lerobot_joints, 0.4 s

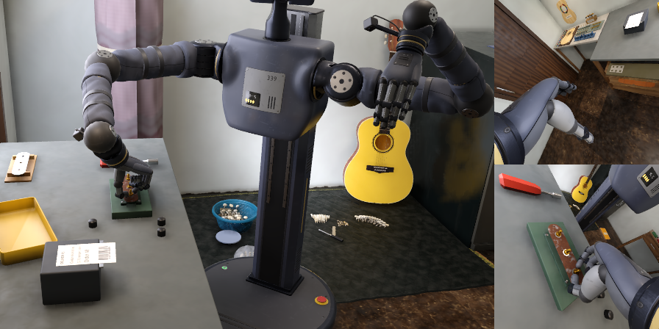R joints 93 28 -109 71 127 -97 -129, 503 -174 36, 0 0 -100, -98 20 0, 8, tips 18 30 107, 18 60 108, 7 45 62, -10 42 56, -22 42 51. L joints 24 92 24 117 97 -99 29, 375 410 346, 0 0 -100, -100 0 0, 96, tips 15 12 123, 21 -106 124, 4 -106 125, -13 -107 122, -28 -104 102. Torso joints 586. Camera 1607 669 740, -83 -39 -40, -45 89 6
{"right_j1.pos": 92.8, "right_j2.pos": 27.9, "right_j3.pos": -109.2, "right_j4.pos": 70.8, "right_j5.pos": 127.3, "right_j6.pos": -97.2, "right_j7.pos": -129.3, "right_grip.pos": 8, "right_thumb_x.pos": 18.0, "right_thumb_y.pos": 30.0, "right_thumb_z.pos": 106.8, "right_index_x.pos": 18.0, "right_index_y.pos": 60.4, "right_index_z.pos": 107.9, "right_middle_x.pos": 6.7, "right_middle_y.pos": 45.1, "right_middle_z.pos": 62.3, "right_ring_x.pos": -10.0, "right_ring_y.pos": 42.4, "right_ring_z.pos": 56.2, "right_little_x.pos": -21.8, "right_little_y.pos": 41.7, "right_little_z.pos": 51.3, "left_j1.pos": 23.8, "left_j2.pos": 92.3, "left_j3.pos": 24.4, "left_j4.pos": 117.3, "left_j5.pos": 97.2, "left_j6.pos": -98.9, "left_j7.pos": 28.6, "left_grip.pos": 100, "left_thumb_x.pos": 15.0, "left_thumb_y.pos": 12.0, "left_thumb_z.pos": 123.1, "left_index_x.pos": 21.1, "left_index_y.pos": -105.7, "left_index_z.pos": 124.2, "left_middle_x.pos": 4.0, "left_middle_y.pos": -106.2, "left_middle_z.pos": 125.3, "left_ring_x.pos": -12.6, "left_ring_y.pos": -106.9, "left_ring_z.pos": 121.5, "left_little_x.pos": -28.2, "left_little_y.pos": -104.4, "left_little_z.pos": 102.2, "t1.pos": 586.1}

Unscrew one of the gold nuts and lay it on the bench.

{"right_j1.pos": 93.5, "right_j2.pos": 42.8, "right_j3.pos": -109.2, "right_j4.pos": 83.7, "right_j5.pos": 133.4, "right_j6.pos": -69.5, "right_j7.pos": -90.2, "right_grip.pos": 6, "right_thumb_x.pos": 18.0, "right_thumb_y.pos": 31.6, "right_thumb_z.pos": 106.1, "right_index_x.pos": 17.9, "right_index_y.pos": 61.3, "right_index_z.pos": 107.8, "right_middle_x.pos": 6.7, "right_middle_y.pos": 44.1, "right_middle_z.pos": 72.1, "right_ring_x.pos": -9.9, "right_ring_y.pos": 40.2, "right_ring_z.pos": 62.1, "right_little_x.pos": -21.0, "right_little_y.pos": 39.3, "right_little_z.pos": 57.9, "left_j1.pos": 23.9, "left_j2.pos": 91.5, "left_j3.pos": 24.4, "left_j4.pos": 117.7, "left_j5.pos": 96.7, "left_j6.pos": -99.4, "left_j7.pos": 28.8, "left_grip.pos": 100, "left_thumb_x.pos": 15.0, "left_thumb_y.pos": 12.0, "left_thumb_z.pos": 123.1, "left_index_x.pos": 21.1, "left_index_y.pos": -105.7, "left_index_z.pos": 124.2, "left_middle_x.pos": 4.0, "left_middle_y.pos": -106.2, "left_middle_z.pos": 125.3, "left_ring_x.pos": -12.6, "left_ring_y.pos": -106.9, "left_ring_z.pos": 121.5, "left_little_x.pos": -28.2, "left_little_y.pos": -104.4, "left_little_z.pos": 102.2, "t1.pos": 588.7}
